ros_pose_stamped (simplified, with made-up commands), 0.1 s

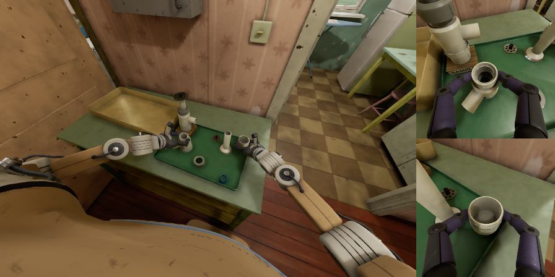R 572 18 55, 70 47 -53, 56 -83 0, 55, tips 0 -36 146, 0 35 146. L 461 306 94, 77 -20 -60, -25 -97 0, 40, tips 0 27 146, 0 -29 146. Base. Head 21 50. Camera 90 31 626, 60 23 -77, 36 -93 0
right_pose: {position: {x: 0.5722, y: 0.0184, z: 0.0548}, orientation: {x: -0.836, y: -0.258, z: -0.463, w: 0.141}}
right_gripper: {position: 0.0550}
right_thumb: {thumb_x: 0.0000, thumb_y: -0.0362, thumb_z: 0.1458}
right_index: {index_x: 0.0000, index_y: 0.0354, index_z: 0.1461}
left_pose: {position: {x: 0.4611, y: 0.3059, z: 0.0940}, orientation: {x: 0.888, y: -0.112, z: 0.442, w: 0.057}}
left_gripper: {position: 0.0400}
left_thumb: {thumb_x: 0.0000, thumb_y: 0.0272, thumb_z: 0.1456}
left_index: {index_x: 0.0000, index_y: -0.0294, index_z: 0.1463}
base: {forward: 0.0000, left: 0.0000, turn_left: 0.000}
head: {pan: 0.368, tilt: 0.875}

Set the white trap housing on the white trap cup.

right_pose: {position: {x: 0.5204, y: 0.0155, z: 0.0614}, orientation: {x: -0.823, y: -0.298, z: -0.455, w: 0.163}}
right_gripper: {position: 0.0403}
right_thumb: {thumb_x: 0.0000, thumb_y: -0.0128, thumb_z: 0.1398}
right_index: {index_x: 0.0000, index_y: 0.0015, index_z: 0.1361}
left_pose: {position: {x: 0.4605, y: 0.3051, z: 0.0944}, orientation: {x: 0.888, y: -0.112, z: 0.442, w: 0.057}}
left_gripper: {position: 0.0255}
left_thumb: {thumb_x: 0.0000, thumb_y: 0.0061, thumb_z: 0.1381}
left_index: {index_x: 0.0000, index_y: 0.0040, index_z: 0.1335}
base: {forward: 0.0000, left: -0.0001, turn_left: 0.000}
